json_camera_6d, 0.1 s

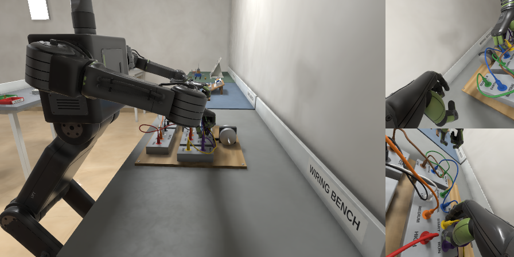R 44 21 1005, 11 95 29, 56 -30 77, 24, tips 15 28 124, 23 67 125, 6 66 125, -10 40 67, -21 39 60. L 69 -150 1300, 41 91 5, -74 30 61, 15, tips 17 -26 106, 17 -68 108, 6 -44 74, -10 -40 66, -21 -39 59. Base. Camera 407, 0 -94 -33
{"right": {"position": [0.044, 0.021, 1.005], "rotation": [-0.822, -0.079, 0.564, 0.559, -0.303, 0.772], "gripper": 0.024, "thumb": [0.015, 0.028, 0.124], "index": [0.023, 0.067, 0.125], "middle": [0.006, 0.066, 0.125], "ring": [-0.010, 0.040, 0.067], "little": [-0.021, 0.039, 0.060]}, "left": {"position": [0.069, -0.150, 1.300], "rotation": [-0.537, 0.284, -0.795, -0.739, 0.297, 0.605], "gripper": 0.015, "thumb": [0.017, -0.026, 0.106], "index": [0.017, -0.068, 0.108], "middle": [0.006, -0.044, 0.074], "ring": [-0.010, -0.040, 0.066], "little": [-0.021, -0.039, 0.059]}, "base": [0.000, 0.000, 0.000]}

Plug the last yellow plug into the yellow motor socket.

{"right": {"position": [0.044, 0.018, 1.005], "rotation": [-0.822, -0.079, 0.564, 0.559, -0.303, 0.772], "gripper": 0.023, "thumb": [0.015, 0.027, 0.125], "index": [0.024, 0.066, 0.125], "middle": [0.007, 0.066, 0.125], "ring": [-0.011, 0.041, 0.067], "little": [-0.021, 0.039, 0.060]}, "left": {"position": [0.068, -0.150, 1.300], "rotation": [-0.537, 0.284, -0.794, -0.739, 0.296, 0.605], "gripper": 0.015, "thumb": [0.017, -0.026, 0.106], "index": [0.018, -0.068, 0.108], "middle": [0.006, -0.044, 0.073], "ring": [-0.010, -0.040, 0.066], "little": [-0.021, -0.039, 0.059]}, "base": [0.000, 0.000, 0.000]}
